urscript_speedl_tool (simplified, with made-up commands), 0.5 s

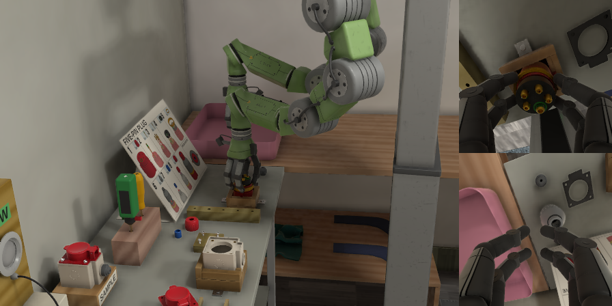R 7 643 1843, 0 100 0, -45 0 -89, 13, tips 19 -15 147, 18 15 146, -18 15 146, -18 -14 147. L 12 737 1589, 0 100 0, 58 0 82, 47, tips 18 31 146, 18 -32 146, -18 -32 146, -18 31 146. Base. Camera 1582, -1 37 93, 100 4 0

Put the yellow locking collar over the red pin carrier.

right: speedl(in_tool([0.000, 0.000, 0.000, 0.00, 0.00, 0.00]), a=5)
right: rq_move(228)
right: set_thumb([0.000, 0.000, 0.000])
right: set_index([0.000, 0.000, 0.000])
right: set_middle([0.000, 0.000, 0.000])
right: set_ring([0.000, 0.000, 0.000])
left: speedl(in_tool([0.000, 0.000, 0.015, 0.00, 0.00, 0.00]), a=5)
left: rq_move(190)
left: set_thumb([0.000, 0.000, 0.000])
left: set_index([0.000, 0.000, 0.000])
left: set_middle([0.000, 0.000, 0.000])
left: set_ring([0.000, 0.000, 0.000])
set_base([0.000, 0.000, 0.000])
